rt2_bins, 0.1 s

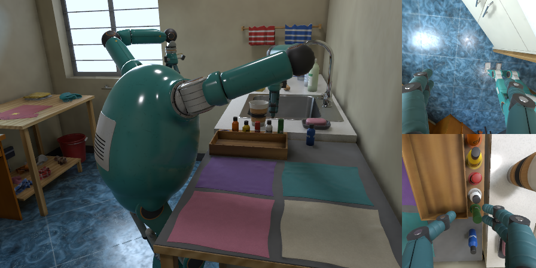R 459 -165 143, -1 1 -100, 73 69 0, 48, tips 0 -33 146, 12 32 147, -12 32 146. L 319 454 206, 0 0 -100, 0 -100 0, 126, tips 0 75 145, 12 -74 147, -12 -74 147. Base. Camera -469 -1082 524, 49 80 -35, 84 -54 -4

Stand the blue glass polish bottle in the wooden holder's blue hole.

0 138 117 128 128 128 128 158 128 128 128 128 128 128 128 128 128 128 128 128 128 128 128 0 128 128 128 128 128 128 128 128 128 128 128 128
